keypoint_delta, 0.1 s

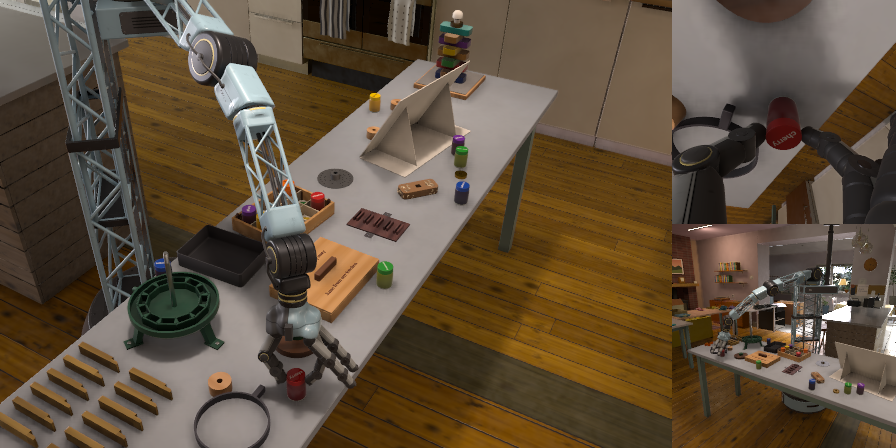R -74 1130 997, 2 96 -26, 99 -5 -10, 38, tips 0 -32 176, 30 119 162, 0 29 178, -30 119 162. Base. Camera 1194, 1 59 81, 100 -1 0

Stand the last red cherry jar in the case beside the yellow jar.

R500472500515499498485501501t500504499i500494504m500494499r500493506 B500500500
